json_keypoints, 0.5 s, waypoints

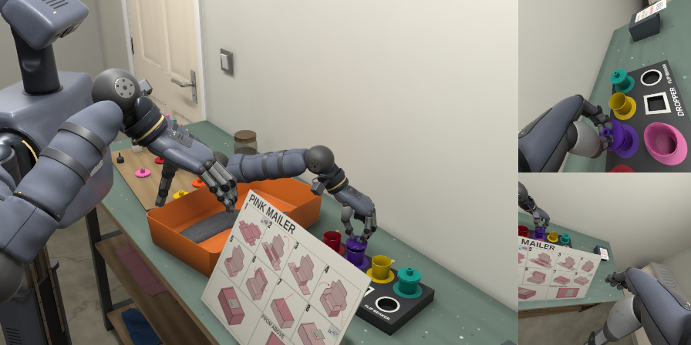R 459 -200 1321, 0 0 -100, 97 26 0, 96, tips 15 -12 123, 21 106 124, 4 106 125, -13 107 122, -28 104 102. L 695 262 995, 0 0 -100, -100 5 0, 6, tips 15 -37 124, 23 -57 125, 7 -59 125, -10 -43 56, -22 -42 51. Base. Camera 792 -974 1783, -24 86 -44, 96 26 -2
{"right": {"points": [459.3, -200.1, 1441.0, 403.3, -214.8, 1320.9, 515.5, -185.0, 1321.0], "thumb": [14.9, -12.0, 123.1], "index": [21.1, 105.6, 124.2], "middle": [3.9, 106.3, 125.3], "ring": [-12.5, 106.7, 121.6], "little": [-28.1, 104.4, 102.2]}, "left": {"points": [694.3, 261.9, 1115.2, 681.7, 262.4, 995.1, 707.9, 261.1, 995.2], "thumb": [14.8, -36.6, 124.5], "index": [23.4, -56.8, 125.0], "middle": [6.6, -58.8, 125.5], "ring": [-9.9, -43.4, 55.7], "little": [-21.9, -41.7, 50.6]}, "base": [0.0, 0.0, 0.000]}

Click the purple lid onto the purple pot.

{"right": {"points": [459.0, -200.1, 1441.1, 403.1, -214.8, 1321.0, 515.2, -185.0, 1321.2]}, "left": {"points": [691.6, 258.7, 1102.9, 682.3, 262.0, 982.9, 702.3, 261.0, 983.0], "thumb": [15.8, -57.6, 116.5], "index": [22.4, -47.8, 122.0], "middle": [5.5, -46.8, 119.5], "ring": [-10.0, -43.6, 55.5], "little": [-21.3, -41.2, 51.0]}}
